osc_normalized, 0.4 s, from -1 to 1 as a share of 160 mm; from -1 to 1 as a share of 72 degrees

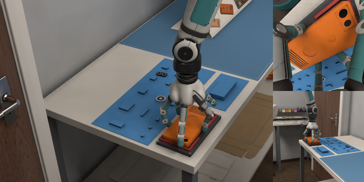R 451 243 34, 0 0 -100, 98 18 0, 91, tips 0 -54 147, 102 -33 138, 31 43 147, -31 43 147, -106 -34 135. Base. Camera -211 1068 874, 60 -57 -57, -72 -69 -6

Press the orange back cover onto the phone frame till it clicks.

[0.002, 0.000, -0.007, 0.000, 0.000, 0.000, -0.16, 0.000, -0.037, 0.006, 0.000, 0.000, 0.000, 0.006, 0.022, 0.001, -0.006, 0.022, 0.001, 0.000, 0.000, 0.000, 0.000, 0.000, 0.000]
